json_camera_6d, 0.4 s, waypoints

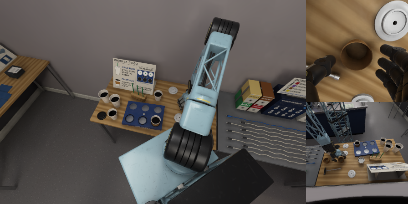R 304 23 1287, -1 54 84, -96 22 -15, 89, tips 0 -57 176, 30 55 178, 0 55 179, -30 55 178. Base. Camera 1175, 0 -54 -84
{"arm": {"position": [0.304, 0.023, 1.287], "rotation": [0.266, 0.814, -0.516, -0.964, 0.219, -0.153], "gripper": 0.089, "thumb": [0.000, -0.057, 0.176], "index": [0.030, 0.055, 0.178], "middle": [0.000, 0.055, 0.179], "ring": [-0.030, 0.055, 0.178]}, "base": [0.000, 0.000, 0.000]}

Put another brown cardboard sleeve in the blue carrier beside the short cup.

{"arm": {"position": [0.304, 0.039, 1.314], "rotation": [0.266, 0.815, -0.515, -0.964, 0.218, -0.152], "gripper": 0.079, "thumb": [0.000, -0.050, 0.176], "index": [0.030, 0.048, 0.178], "middle": [0.000, 0.049, 0.179], "ring": [-0.030, 0.048, 0.178]}, "base": [0.000, 0.000, 0.000]}
